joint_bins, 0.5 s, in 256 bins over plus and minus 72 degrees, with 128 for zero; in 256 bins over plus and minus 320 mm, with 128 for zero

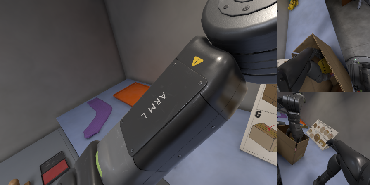R joints 50 72 17 94 124 -103 -17, 385 -402 1038, 0 42 -91, 61 72 33, 96, tips 14 -27 114, 21 121 114, 4 121 116, -13 122 112, -28 116 93. L joints 142 -7 -92 101 114 -66 53, 285 -170 930, -20 28 -94, -55 77 34, 54, tips 15 -13 124, 24 -82 125, 7 -82 125, -10 -43 56, -22 -42 51. Torso joints 140. Base. Head 64 24. Camera 154 79 1239, 29 82 -49, 88 -43 -21

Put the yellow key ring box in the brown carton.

128 128 128 128 128 128 128 255 128 128 128 128 128 128 128 128 128 128 128 128 128 128 128 114 126 129 132 112 125 137 104 128 128 128 128 128 128 128 128 128 128 128 128 128 128 128 128 128 128 128 128 128
